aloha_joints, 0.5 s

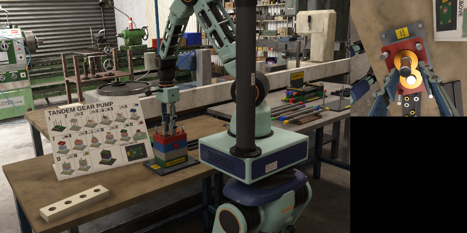R joints -32 25 -28 120 18 39 82, 435 55 163, 0 0 -100, 100 0 0, 43. Torso joints 425. Base. Camera -723 800 608, 80 -54 -27, -57 -82 -5
[-0.553, 0.429, -0.488, 2.099, 0.315, 0.682, 1.427, 0.31, 0.425, 0.000, 0.000, 0.000]

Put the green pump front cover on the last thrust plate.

[-0.558, 0.420, -0.493, 2.097, 0.308, 0.692, 1.433, 0.39, 0.425, 0.000, 0.000, 0.000]
